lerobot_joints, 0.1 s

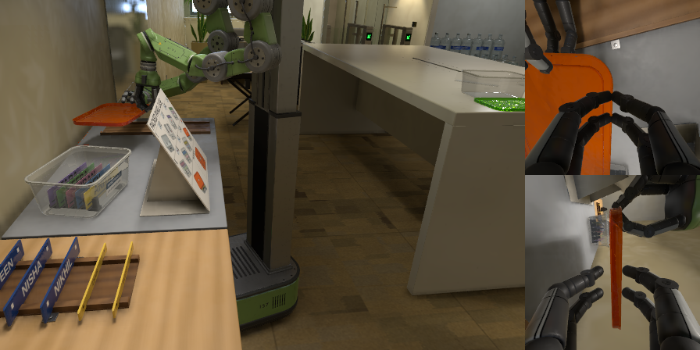R joints 49 -19 51 39 136 -137 -57, 434 -239 983, 51 86 0, 2 -1 100, 26, tips 18 -20 147, 18 22 147, -18 22 147, -18 -22 147. L joints -50 -17 78 47 43 -129 65, 377 -132 1001, 10 -4 -99, -86 50 -10, 0, tips 18 4 145, 18 -8 145, -18 -8 146, -18 4 146. Torso joints 815. Base. Camera 627 1438 1410, -40 -82 -41, -90 43 3
{"right_j1.pos": 48.8, "right_j2.pos": -18.9, "right_j3.pos": 50.8, "right_j4.pos": 39.0, "right_j5.pos": 135.6, "right_j6.pos": -136.9, "right_j7.pos": -57.4, "right_grip.pos": 20, "right_thumb_x.pos": 18.5, "right_thumb_y.pos": -19.8, "right_thumb_z.pos": 147.0, "right_index_x.pos": 18.4, "right_index_y.pos": 22.0, "right_index_z.pos": 146.8, "right_middle_x.pos": -18.4, "right_middle_y.pos": 21.6, "right_middle_z.pos": 146.6, "right_ring_x.pos": -18.4, "right_ring_y.pos": -22.0, "right_ring_z.pos": 146.7, "left_j1.pos": -49.7, "left_j2.pos": -16.6, "left_j3.pos": 77.8, "left_j4.pos": 47.0, "left_j5.pos": 43.3, "left_j6.pos": -129.0, "left_j7.pos": 65.1, "left_grip.pos": 0, "left_thumb_x.pos": 18.5, "left_thumb_y.pos": 4.4, "left_thumb_z.pos": 144.7, "left_index_x.pos": 18.4, "left_index_y.pos": -7.7, "left_index_z.pos": 145.5, "left_middle_x.pos": -18.4, "left_middle_y.pos": -7.9, "left_middle_z.pos": 145.6, "left_ring_x.pos": -18.4, "left_ring_y.pos": 4.2, "left_ring_z.pos": 145.6, "t1.pos": 814.8, "forward.pos": 0.0, "left.pos": 0.0, "turn_left.pos": 0.0}

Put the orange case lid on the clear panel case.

{"right_j1.pos": 48.8, "right_j2.pos": -18.9, "right_j3.pos": 50.7, "right_j4.pos": 39.0, "right_j5.pos": 135.6, "right_j6.pos": -136.9, "right_j7.pos": -57.4, "right_grip.pos": 13, "right_thumb_x.pos": 18.5, "right_thumb_y.pos": -13.8, "right_thumb_z.pos": 147.0, "right_index_x.pos": 18.4, "right_index_y.pos": 17.0, "right_index_z.pos": 146.8, "right_middle_x.pos": -18.4, "right_middle_y.pos": 16.6, "right_middle_z.pos": 146.5, "right_ring_x.pos": -18.4, "right_ring_y.pos": -16.9, "right_ring_z.pos": 146.7, "left_j1.pos": -49.8, "left_j2.pos": -16.6, "left_j3.pos": 77.8, "left_j4.pos": 47.1, "left_j5.pos": 43.2, "left_j6.pos": -128.9, "left_j7.pos": 65.1, "left_grip.pos": 0, "left_thumb_x.pos": 17.9, "left_thumb_y.pos": -24.5, "left_thumb_z.pos": 123.8, "left_index_x.pos": 18.4, "left_index_y.pos": 35.9, "left_index_z.pos": 110.1, "left_middle_x.pos": -18.4, "left_middle_y.pos": 36.0, "left_middle_z.pos": 108.7, "left_ring_x.pos": -18.4, "left_ring_y.pos": -38.8, "left_ring_z.pos": 109.5, "t1.pos": 814.8, "forward.pos": 0.1, "left.pos": 0.1, "turn_left.pos": 0.0}
